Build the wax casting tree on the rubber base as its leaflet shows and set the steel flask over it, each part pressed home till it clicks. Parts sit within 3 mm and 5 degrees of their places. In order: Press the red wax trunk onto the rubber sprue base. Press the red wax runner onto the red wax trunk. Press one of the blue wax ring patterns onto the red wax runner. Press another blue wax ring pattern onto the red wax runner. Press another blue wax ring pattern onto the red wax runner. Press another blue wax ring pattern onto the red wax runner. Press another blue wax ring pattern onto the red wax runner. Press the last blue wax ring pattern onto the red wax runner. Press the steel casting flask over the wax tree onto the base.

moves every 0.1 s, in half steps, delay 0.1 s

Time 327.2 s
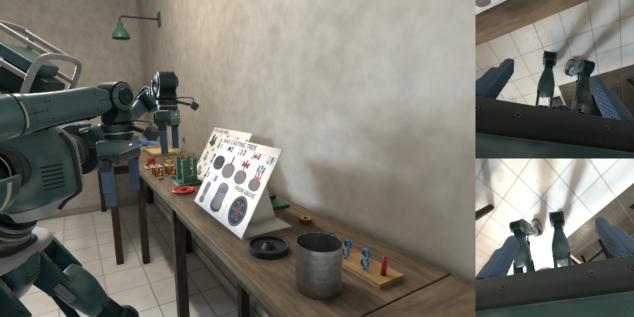C511 R433553421500600500490500400110e394510359 L443541504500600500491500400110e413500572

hold
R500496500 L500498500
R500488500e500488500 L500488500e500488500
R500478500e500476500 L500476500e500476500
R500468500e500466500 L500468500e500466500
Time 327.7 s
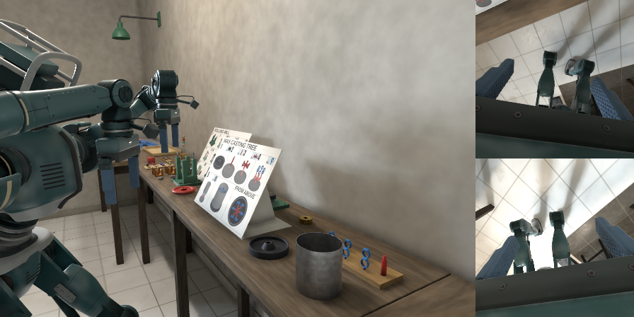C511 R433551421500600500490500400110e394509359 L443539504500600500491500400110e412499572

R500458500e500460500 L500460500e500460500
R500450500e500456502 L500450500e500456498
R500450500e500456502 L500450500e500456498
R500456500e500458500 L500456500e500458500
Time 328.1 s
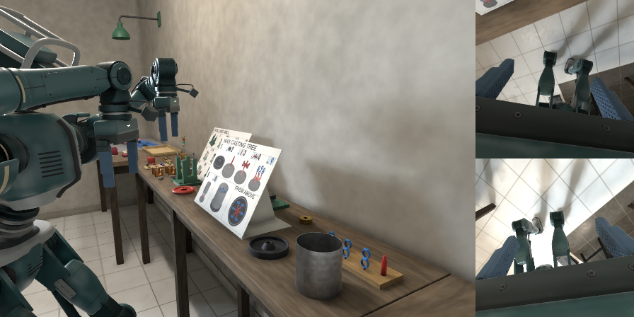C511 R433542421500600500490500400110e394501359 L443530504500600500491500400110e412490572

R500458500e500458500 L500458500e500458500
R500458500e500458500 L500456500e500458500
R500460500e500460500 L500460500e500460500
R500460500e500460500 L500460500e500460500
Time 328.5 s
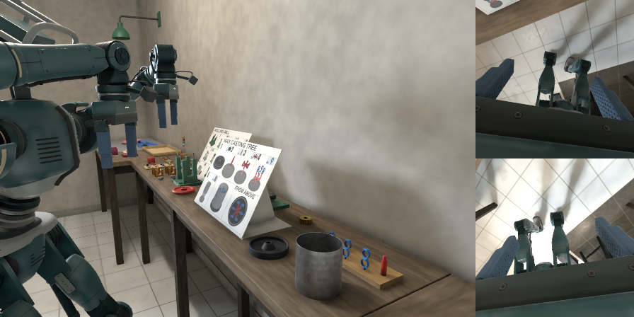C511 R433532421500600500490500400110e394491359 L443520504500600500491500400110e412481572

R500462500e500460500 L500462500e500460500
R500460500e500458500 L500460500e500460500
R500460500e500460500 L500460500e500460500
R500462500e500460500 L500462500e500460500
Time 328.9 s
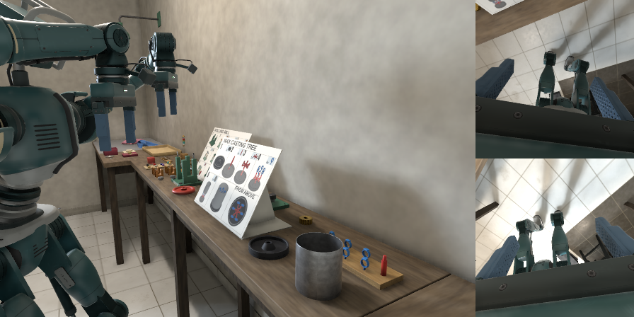C511 R433523421500600500490500400110e394482359 L443512504500600500491500400110e412472572

R500462500e500460500 L500462500e500460500
R500460500e500460500 L500460500e500460500
R500460500e500462500 L500460500e500460500
R500462500e500462500 L500462500e500460500
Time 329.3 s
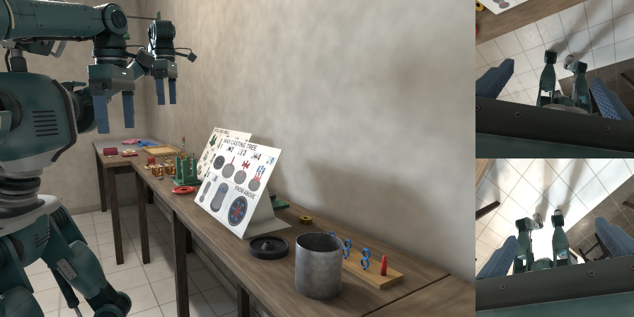C511 R433515421500600500490500400110e394474359 L443503504500600500491500400110e412464572

R500460500e500460500 L500460500e500460500
R500460500e500460500 L500460500e500460500
R500464500e500462500 L500466500e500462502
R500476500e500466498 L500476500e502466504
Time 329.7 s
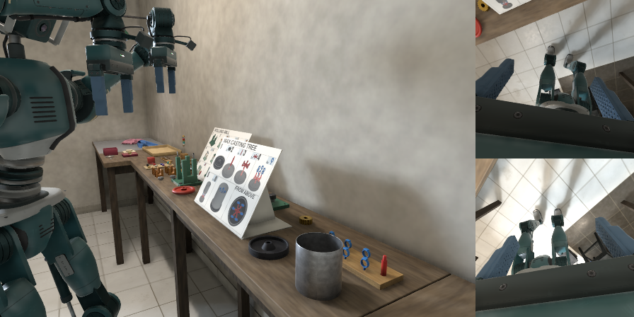C511 R433506421500600500490500400110e394465359 L443494504500600500491500400110e412455572

R500488500 L500488500e502480502
L500496500
hold
hold
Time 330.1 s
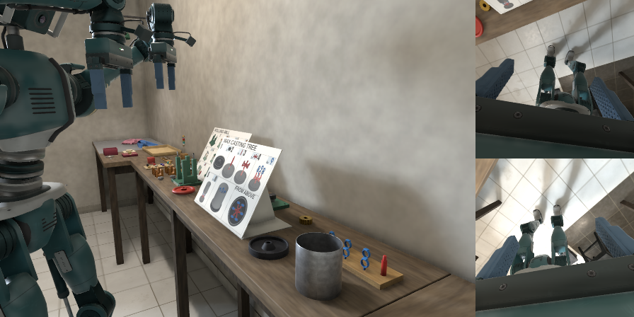C511 R433504421500600500490500400110e394460359 L443492504500600501491501400110e413450572

hold
hold
B503500501
B511499505
B522497511
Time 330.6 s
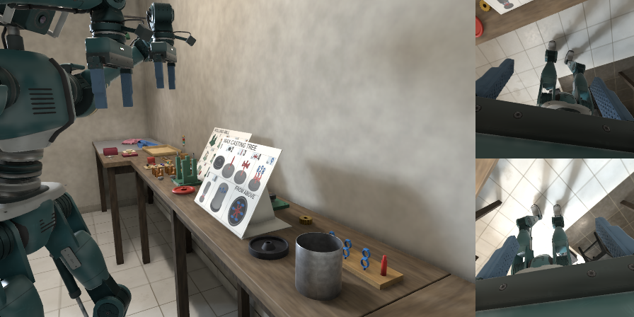C511 R434504421500600500491500400110e394460359 L444492504500600500491500400110e413450572

B534496517
B544496522
B553495526
B559494529
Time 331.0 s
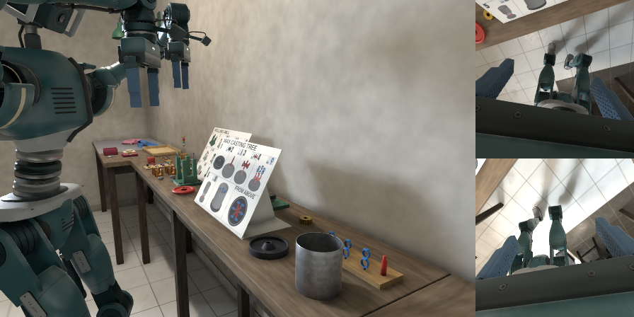C511 R453504423500600500496500400110e413460359 L458492507500600501497501400110e421450573

B563494531
B565494532
B565494532
B563495531
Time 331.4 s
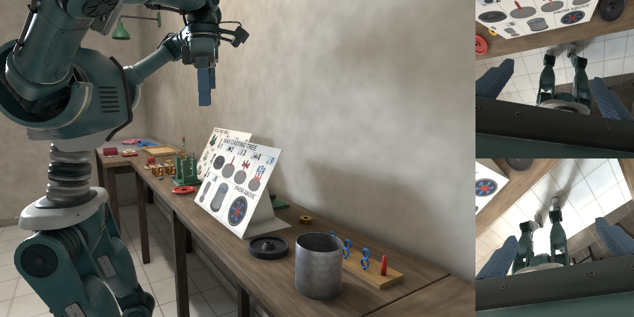C511 R485504429500600500506500400110e450460361 L482492513500600500506500400110e439450575

B557495528
B550495525
B542496521
B532497516
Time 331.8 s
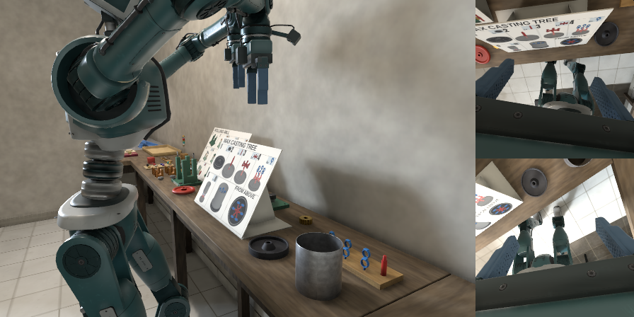C511 R512504437500600500514500401110e485460366 L502492520500600500514500401110e455450579

B521498511
B510499505
hold
hold
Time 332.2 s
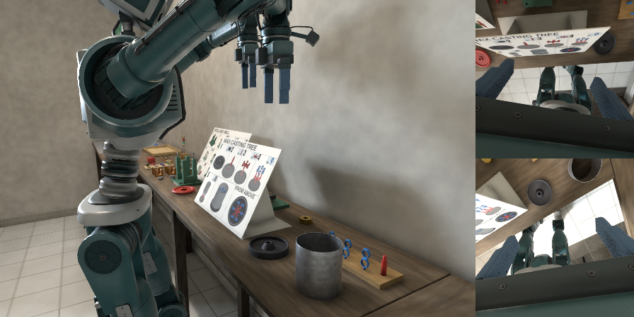C511 R521504440500600500517500401110e498460370 L509492523500600500517500401110e461450581

hold
hold
hold
hold
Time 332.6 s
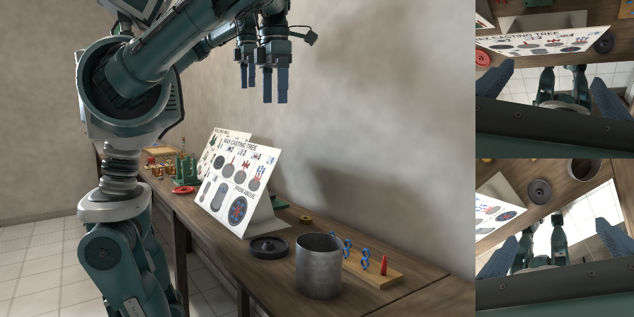C511 R520504440500600500516500401110e498460370 L508492523500600500517500401110e461450580

hold
R513518494500508500460
R530540489500518500460
R548562482500528500460
R559574478500534500460
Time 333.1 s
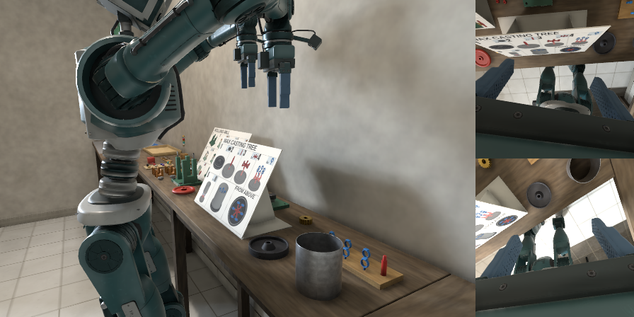C511 R523508439500600500510500401096e499462369 L508492523500600500517500401110e461450580

R563582476500538500460
R563584476500538500460e512532500
R563584476500538498460e512530502
R565584477500538498468e515532507
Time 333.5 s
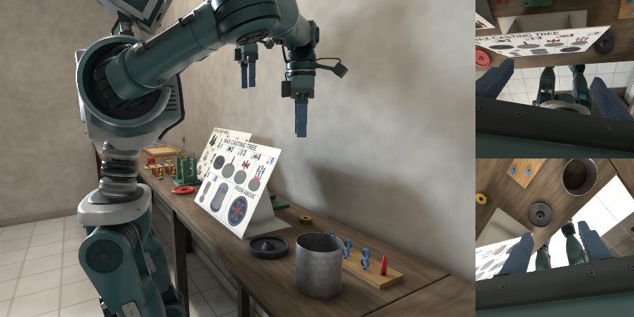C511 R536525434500600500483500401060e501470368 L508492523500600500517500401110e461450580

R565584477500538500500e516530511
R565584477500538500500
R565582477500538498500
R563582478500538498500
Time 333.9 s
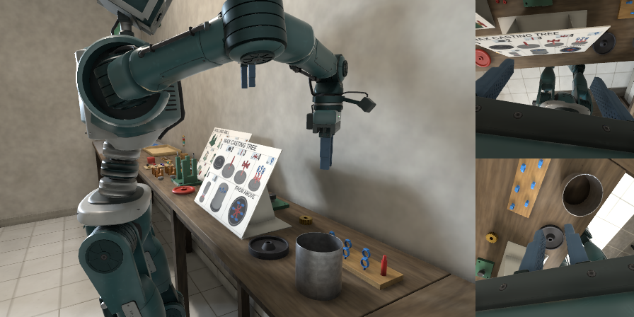C511 R550543428499600500456500410028e505477370 L508492523500600500517500401110e461450581

R563584478500538498500
R565584479500538498500
R565582477500538498500
R565582479500538500500
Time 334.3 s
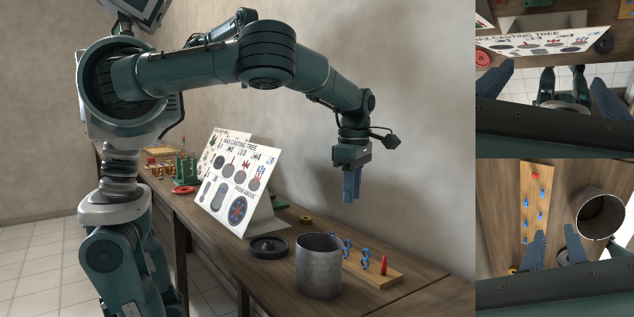C511 R564562423500600500432500427028e510486376 L508492523500600500517500401110e461450581

R562582480502538500500
R558576482502534498500
R545556485500526498500
R530536493500518498500
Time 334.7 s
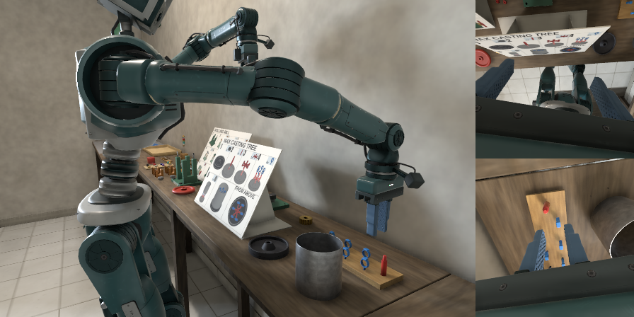C511 R577579417499600500415499448028e515498387 L508492523500600500517500401110e461450580

R514516498
R504504501
hold
R500500500500500500500
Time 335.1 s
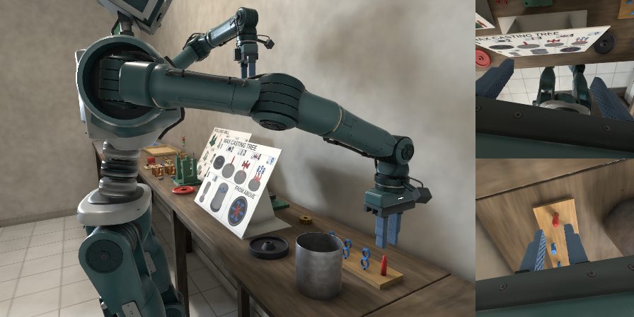C511 R581584416500600500411500455028e516502392 L508492523500600500517500401110e461450580

R500500500
R500502500
R500518502
R500536502
R498548502
R498548500
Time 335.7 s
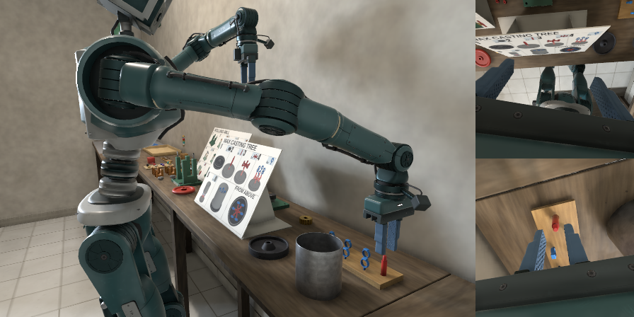C511 R581589416500600500411500455028e516505394 L508492523500600500517500401110e461450580

R498546500
R500540502
R500524502
hold
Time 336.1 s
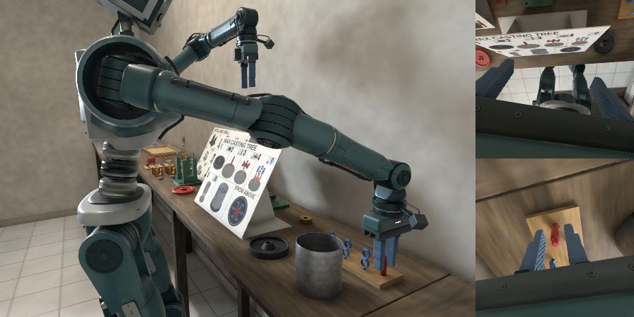C511 R581599417500600500411500455028e515511398 L508492523500600500517500401110e461450580

hold
R500500498500500500472
hold
hold
hold
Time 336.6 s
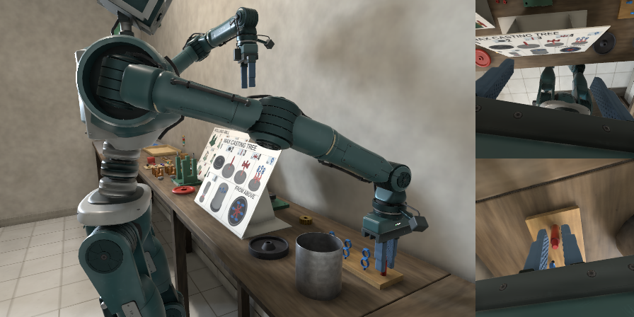C511 R581599416500600500411500455015e515512399 L508492523500600500517500401110e461450580

hold
hold
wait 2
R500474502
R497444504
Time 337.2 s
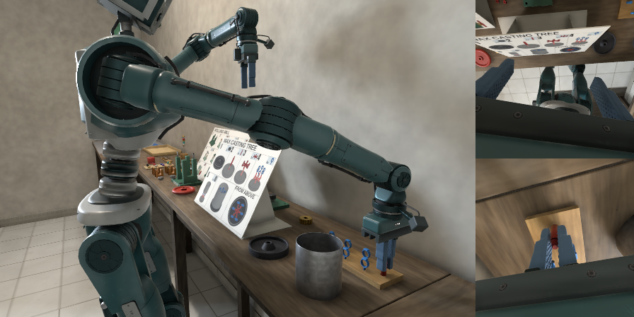C511 R581599416500600500411500455010e515512399 L508492523500600500517500401110e461450580

R482424511e503436450
R462424522
R441446535
R425476546
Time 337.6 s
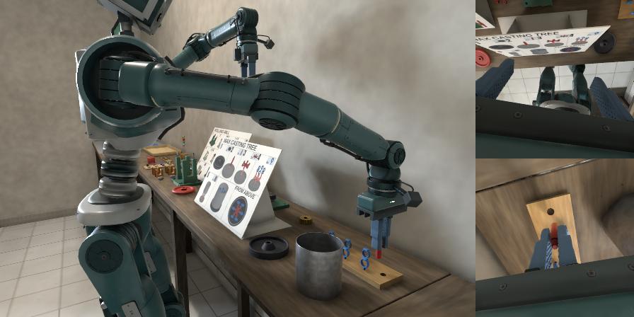C511 R577585419501600500411501455010e515500389 L508492523500600500517500401110e461450580

R416496552
R413506556500500502500
R413510556
R414512554
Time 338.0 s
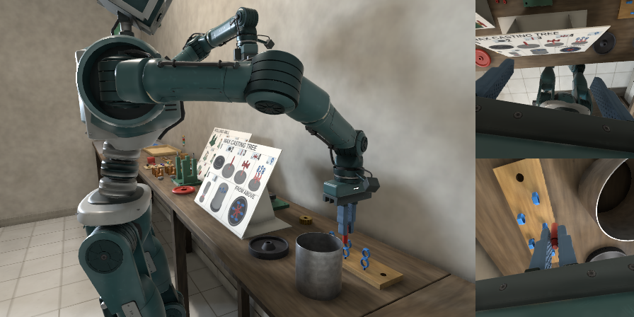C511 R559582430500600500411500455010e513494382 L508492523500600500517500401110e461450580

R414510554
R416510554e506494513
R415510556e510496524
R415510556500500500500
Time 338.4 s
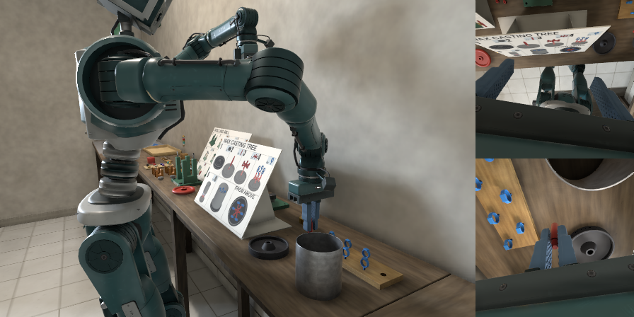C511 R541585442500600500411500455010e513493383 L508492523500600500517500401110e461450580

R416512552
R420510549
R439508538
R457506527
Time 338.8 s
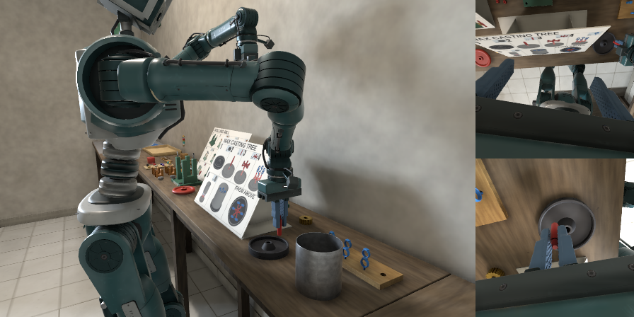C511 R523587454500600500411500455010e516495390 L508492523500600500517500401110e461450581

R479502515
R493500505
hold
hold
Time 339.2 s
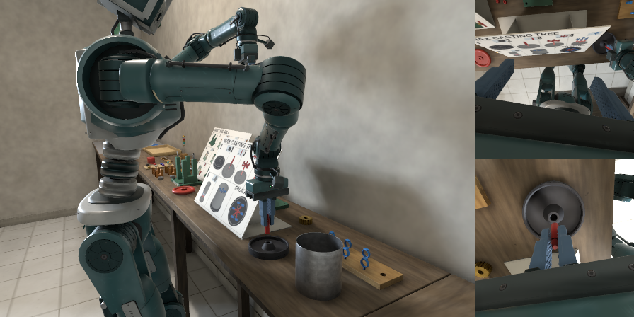C511 R517587458500600500411500455010e516496393 L508492523500600500517500401110e461450581

R505518497
R507534495
R505534497
R502528500
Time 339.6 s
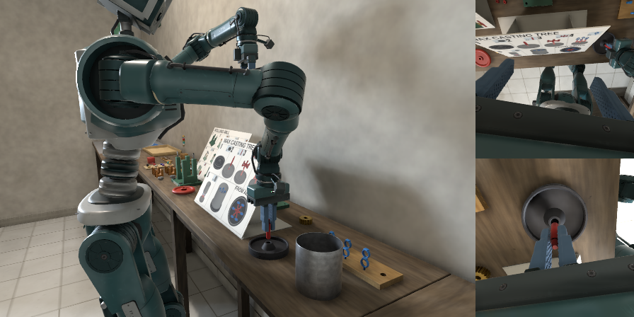C511 R518592457500600500411500455010e516498393 L508492523500600500517500401110e461450581

R500524500
R500524500
R500530500
R502526500
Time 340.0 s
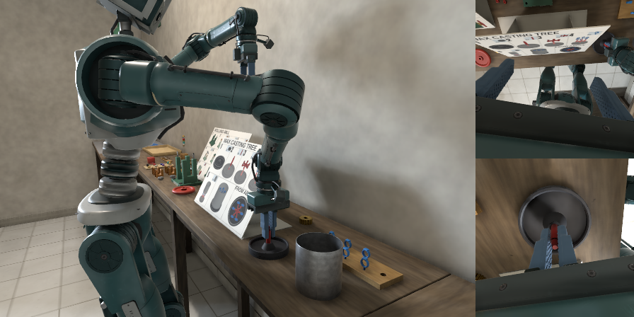C511 R518597457500600500411500455010e516501394 L508492523500600500517500401110e461450581

R500524500
R500530500e502512514
R500532500e502512514
R500530500e499516506
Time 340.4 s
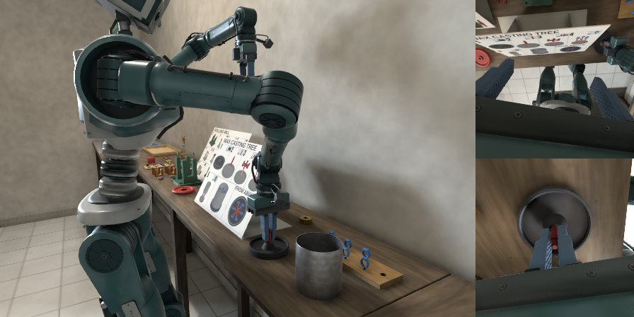C511 R518598457500600500411500455010e516502395 L507492523500600500517500401110e461450581

R500522500
R500510500
R500500500
R500490500
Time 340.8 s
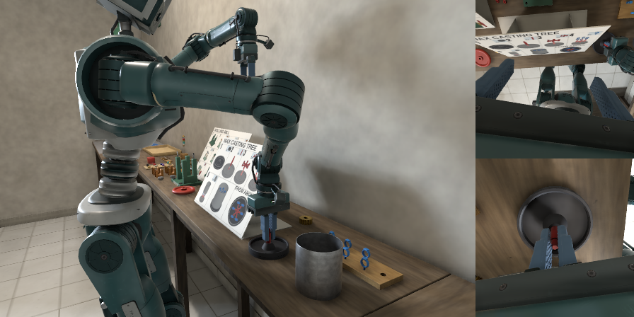C511 R518598457500600500411500455010e516502395 L508492523500600500517500401110e461450581

hold
R500492502
hold
hold
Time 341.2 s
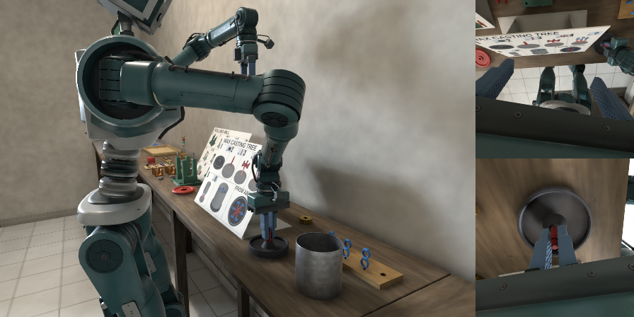C511 R518597457500600500411500455010e516501395 L508492523500600500517500401110e461450581

hold
R500504500
R500510500500500500510
R500508500
hold
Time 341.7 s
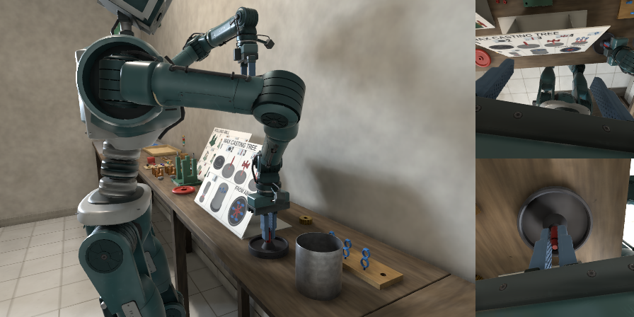C511 R518598457500600500411500455014e516502395 L508492523500600500517500401110e461450580

hold
hold
R500502500
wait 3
R500472498 L503516517500490500460
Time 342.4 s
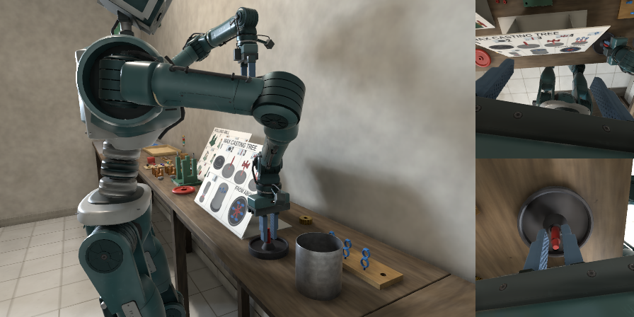C511 R518598457500600500411500455020e516502395 L508492523500600500517500401110e461450581

R501444496 L506534536500480500460
R501428484 L509552556500470500460
R498428463 L510564569500464500460
R499452435 L509570575500460500460
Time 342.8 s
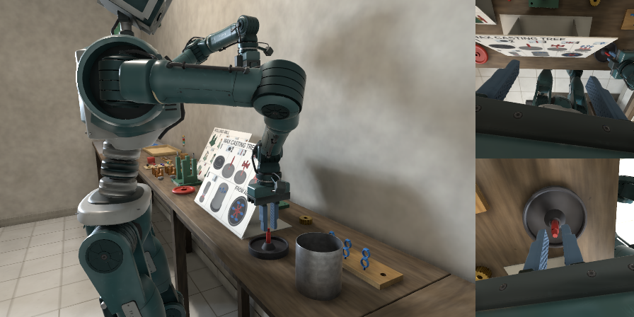C511 R518588456500600500411500455020e516496391 L509499530500600500530500405091e459454585

R499484411e467476421 L511570575500460500460e468536535
R499502398e457484418 L511570575500458500460
R500504396e448492414 L511568575500458500462
R500502396e435510408 L511570577500460500500
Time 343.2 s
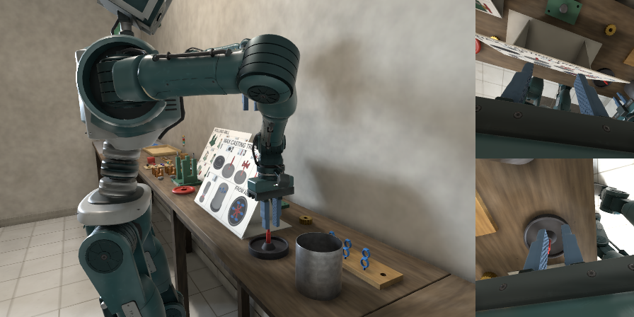C511 R518582438500600501411500455020e509490374 L512514546499600500557500418055e452463593

R497502398e429512415 L511570575500460498500
R495504398e421514419 L511570575502458498500e486524512
R499502398e417514429 L513570575502458500500e485530514
R499504398 L511572575500458500500e487536514
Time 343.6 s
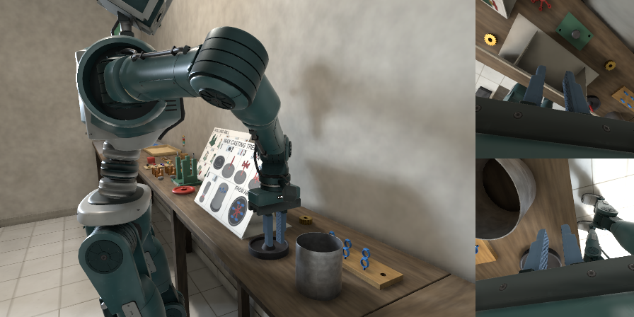C511 R517582416500600501411500455020e493492355 L514529563500600500580500440026e447470597

R499502402 L510578571500458500500
R499502425 L510582563500458498500
R499502447 L509588554500460498500
R500500474498500500500 L508592546500472500500
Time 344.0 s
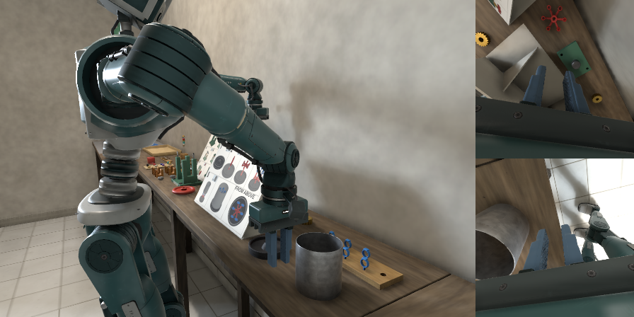C511 R516583397500600501411500455020e476492344 L517546578500600500595500468026e446477599

R501500492 L506596538500488500500
L504598525
L504600515
L503602507502500500500
